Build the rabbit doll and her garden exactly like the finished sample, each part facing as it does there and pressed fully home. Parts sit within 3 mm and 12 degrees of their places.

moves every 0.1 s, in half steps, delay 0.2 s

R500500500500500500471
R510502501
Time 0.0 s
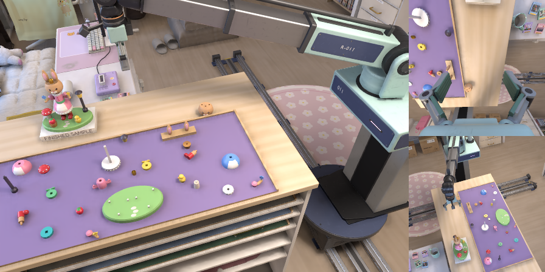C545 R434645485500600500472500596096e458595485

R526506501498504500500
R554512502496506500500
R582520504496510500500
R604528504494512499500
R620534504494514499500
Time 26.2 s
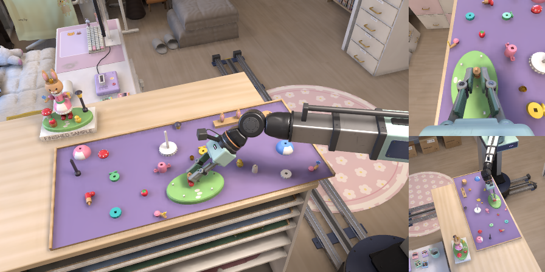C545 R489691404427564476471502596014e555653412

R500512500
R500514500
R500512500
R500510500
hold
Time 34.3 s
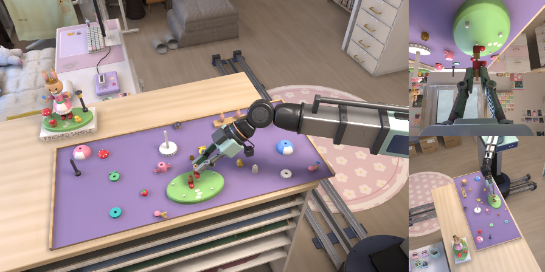C545 R494686405426563477530501405014e561650412

hold
hold
R500500500
hold
R500500500
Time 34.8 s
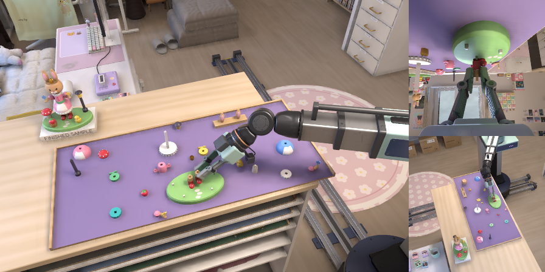C545 R495690405426563477530500405014e561653412

R502502500500498500500
R502506500
R502508500
R500510500
R500512500
R500512500
R500512500
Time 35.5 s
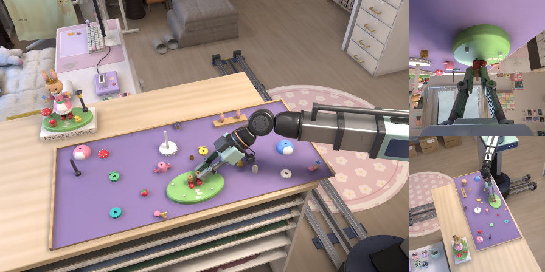C545 R495691406426563476531500405014e561654413

R500512500
R500512500
R500512500
hold
hold
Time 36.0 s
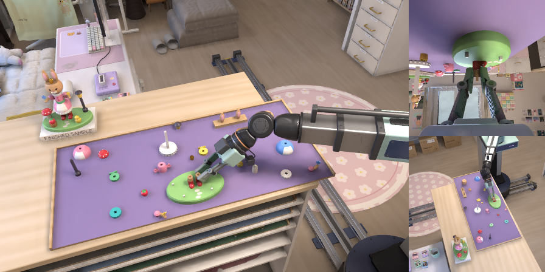C545 R495693405425562476531500405014e562656413

R500504500
R500500500500500498512
hold
hold
hold
hold
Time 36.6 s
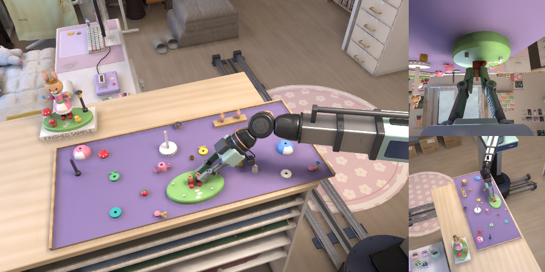C545 R495693405426562476531500405022e562656413

hold
R500482500
R502466500500498498500
R514456504507496493500
R529460508514492484509
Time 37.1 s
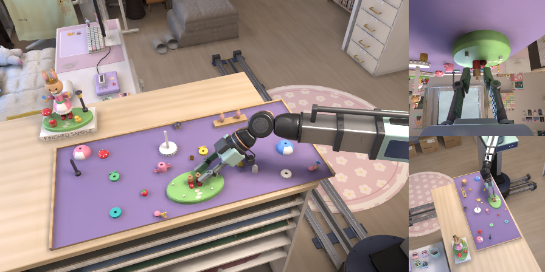C545 R495691405426563476531500405026e561654413

R555468515526486471500
R578480521533478458500
R600490526541470446500
R609496529541466441500
R615504532542462437500
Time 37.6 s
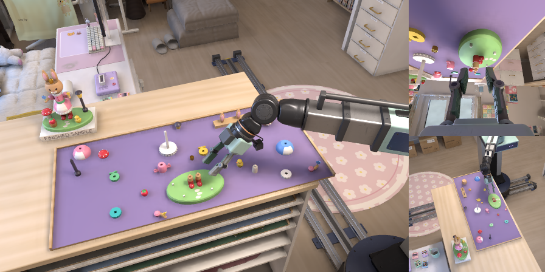C545 R506685408443580481542508410035e563641413

R615510532538462434500
R611516530534462436500
R602522526528464439500
R580526522520470452500
R557528515512478465500
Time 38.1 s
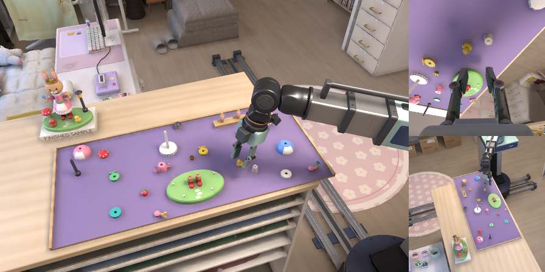C545 R528687414484599495567507426035e561633411

R531522508507488479500
R516514504
hold
hold
hold
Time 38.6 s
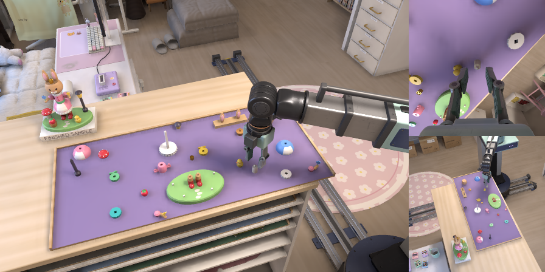C545 R535690416500600500574500433035e560636411

hold
R500508498
R500516498
R500530498
R500538498
R500540500
R500536500
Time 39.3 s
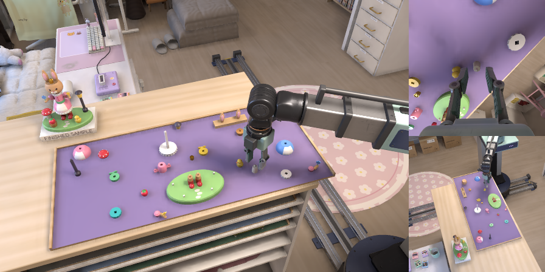C545 R535693416500600500574500433035e560639411

R500526500
R500516500
hold
hold
hold
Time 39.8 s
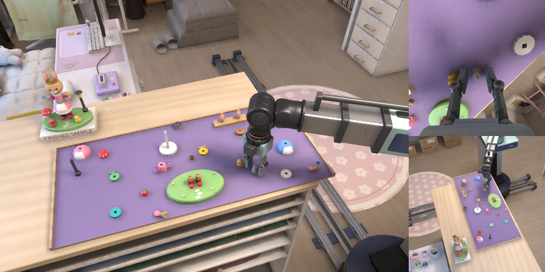C545 R535699416500600500574500433035e560643411

R500500500500500500465
hold
hold
hold
hold
hold
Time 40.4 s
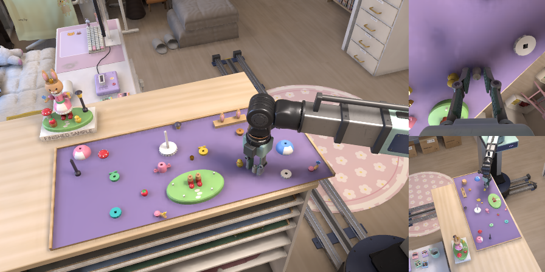C545 R535699416500600500574500433016e560643411

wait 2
R500484500
R496466500
R478440495500504500500
R457424491500510500500
R427422483500516500500
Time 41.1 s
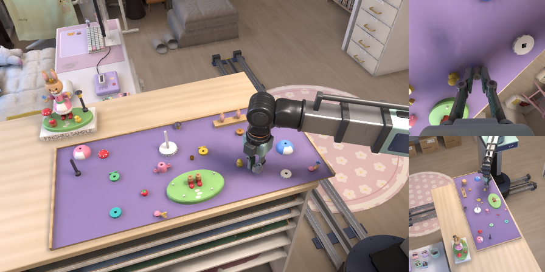C545 R535697416500600500574500433016e559640411

R404428478500522500500
R386442474500526500500
R376454473500528500500
R371466470500530500500
R368476472500530500500
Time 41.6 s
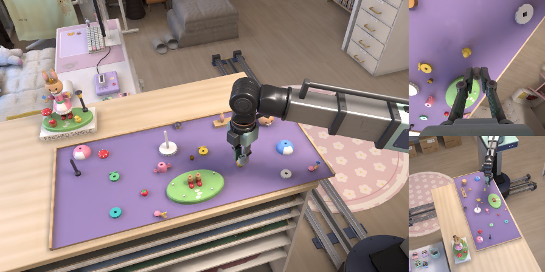C545 R519682412500600500565500424016e541628407

R367488470500530500500
R367498470500530500500
R369512470500530500500
R372528473500530502500
R390548475500526502500
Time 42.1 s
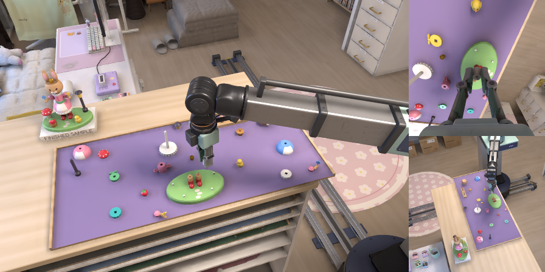C545 R493679406501600500548500412016e514625403

R410564481500520502500
R441564487500514500500
R469558492
R488536497
hold
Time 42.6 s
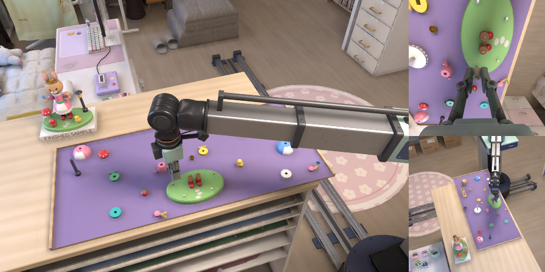C545 R474689402501600500534500406016e498635400

R498508500
hold
hold
R500500500
hold
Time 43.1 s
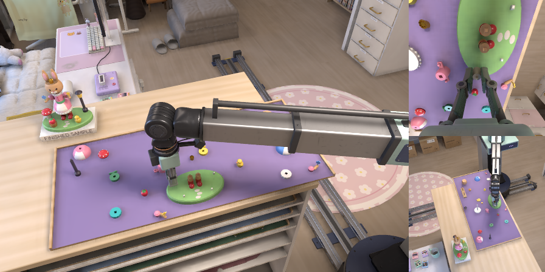C545 R473693402501600500533500406016e497637399

R500502500
R500506500
R500508500
R500510500
R500512500
R500512500
R500512500
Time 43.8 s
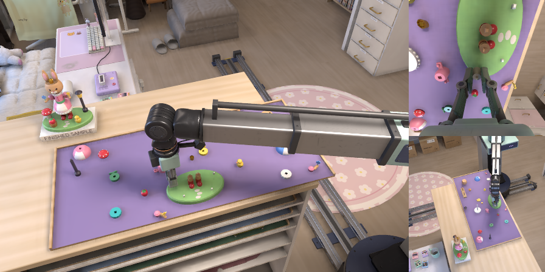C545 R473694402501600500533500406016e497638399

R500510500
hold
R500504500
hold
hold
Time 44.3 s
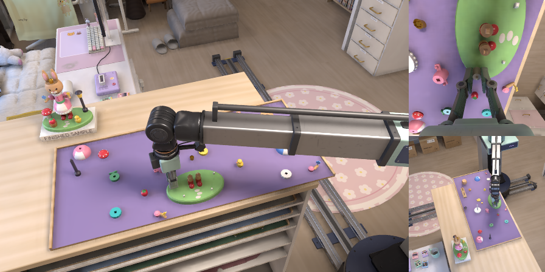C545 R473695402500600500533500406016e497640399

R500502500
R500500500500500500512
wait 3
R500496502
R500480502
R500460498
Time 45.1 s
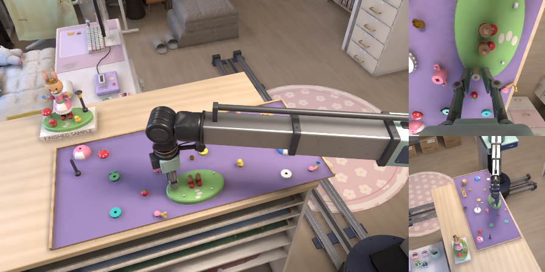C545 R473695402500600500533500406027e498639399

R498434480500496500500
R497416457500492500500
R495412425500484500500
R494416399500478500500
R494430378500474500500
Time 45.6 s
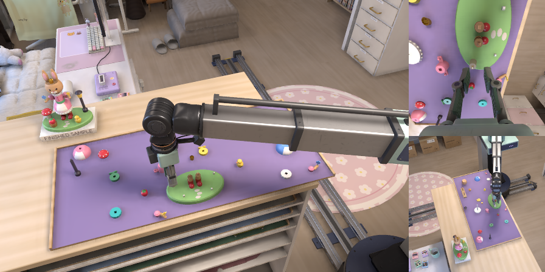C545 R473683397500600500536500407028e497629395

R494440366500474500526
R492450362500472500500
R493456358500472500500
R493460358500470500500
R493466356498470500500
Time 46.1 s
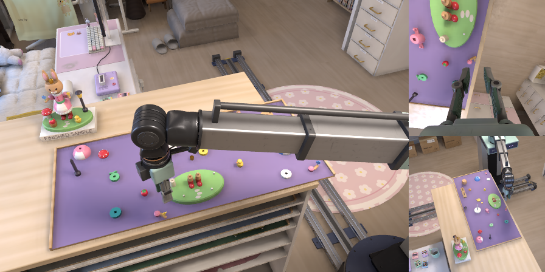C545 R471670368500600501555500416051e496618372

R491470356498470500500
R491472354498470500500
R491474354500470500500
R494478352500470500500
R492482352500470500500
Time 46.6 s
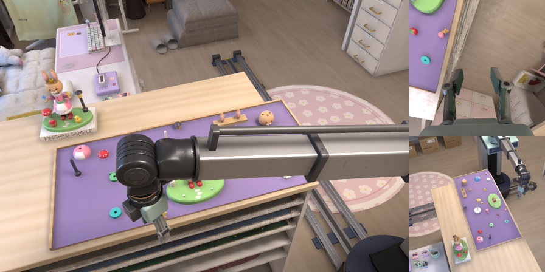C545 R470665342500600500569500428054e494612346

R492486352498470500500
R492490352498470500500
R491494354498470500500
R493500358500472500500
R494506368500474500500
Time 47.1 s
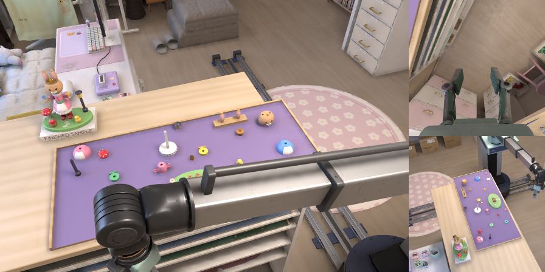C545 R469662313500600500583500444054e492609320

R495516395500478500500
R497520425500484500500
R499518458
hold
hold
